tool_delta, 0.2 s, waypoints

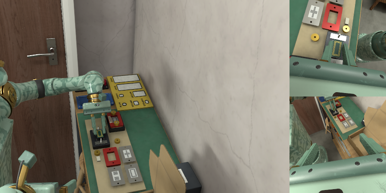R -191 628 512, 15 59 79, 98 -17 -6, 110. L -134 913 1032, 17 75 -64, -97 0 -26, 25. Base. Camera 970, 3 58 82, 100 -6 0

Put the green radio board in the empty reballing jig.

R500500500 L499500502500500500496 B500500500
